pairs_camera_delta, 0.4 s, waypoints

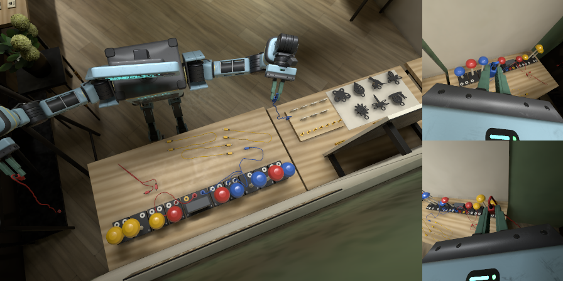R -666 119 801, 51 81 30, -77 58 -26, 13. L 262 -177 950, -16 97 20, -99 -17 2, 13. Base. Camera 2208, 5 -35 -94

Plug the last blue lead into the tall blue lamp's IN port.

R: position x=+0 y=+0 z=+0 grip=-13 | L: position x=+0 y=+0 z=+0 grip=-13 | base forward=+0 left=+0 turn_left=+0.0
